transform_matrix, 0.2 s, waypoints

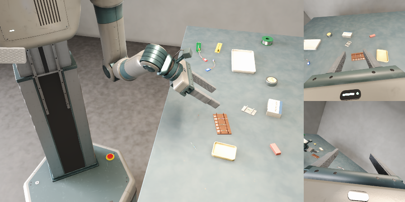R 604 -74 563, 33 94 -7, 88 -28 39, 128. L 369 489 116, 32 72 -61, 91 -41 0, 70. Camera 1009 -31 806, -68 31 -67, 42 91 -1
right matrix: -0.348 0.877 0.330 0.604 0.191 -0.279 0.941 -0.074 0.918 0.390 -0.071 0.563; gripper: 0.128
left matrix: 0.251 0.913 0.322 0.369 0.559 -0.408 0.722 0.489 0.790 -0.002 -0.613 0.116; gripper: 0.070

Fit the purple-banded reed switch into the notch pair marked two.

right matrix: -0.348 0.877 0.331 0.604 0.192 -0.279 0.941 -0.073 0.918 0.391 -0.071 0.563
left matrix: 0.253 0.911 0.326 0.367 0.557 -0.412 0.721 0.485 0.791 -0.001 -0.612 0.124
